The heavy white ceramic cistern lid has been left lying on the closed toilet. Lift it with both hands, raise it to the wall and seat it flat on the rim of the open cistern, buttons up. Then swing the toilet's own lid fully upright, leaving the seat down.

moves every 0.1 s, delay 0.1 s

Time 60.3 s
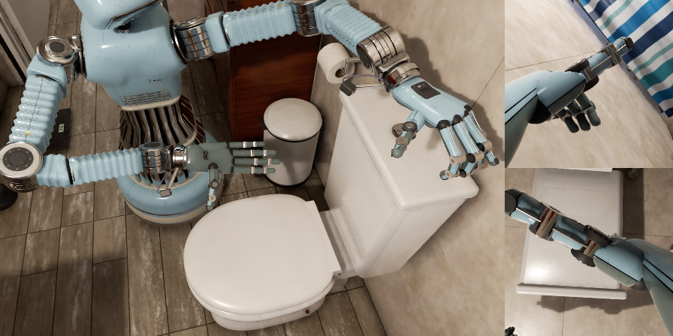C552 R497681392564436457577554534108t623535539i529704587m504718592r480706587l457676576e371668379 L583628351521589459460546580000t612407555i525394628m506389627r488384623l470348606e539626470

R454524504491504505500 L486491499e498494501
R454525505492504504500 L492494500
R455525505492504504500 L496497500
R454525505491504505500e463504515
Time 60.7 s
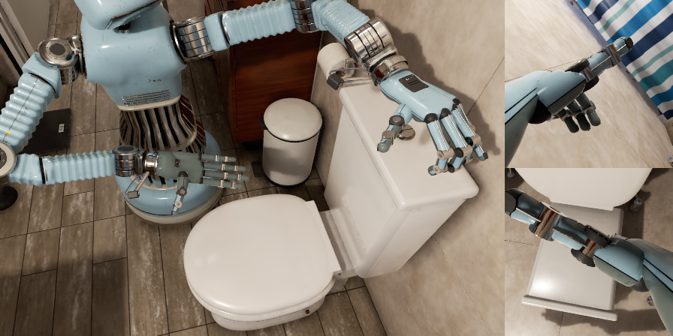C552 R477693393566436462574563522108t623535539i529704587m504718592r480706587l457676576e353669383 L577625351521589459461546580000t612407555i525394628m506389627r488384623l470348606e538624470

R454525505491504505500e464502516
R454525505491504504500e464503519
R454525505491504504500e465502522
R455525505492504504500e467501523
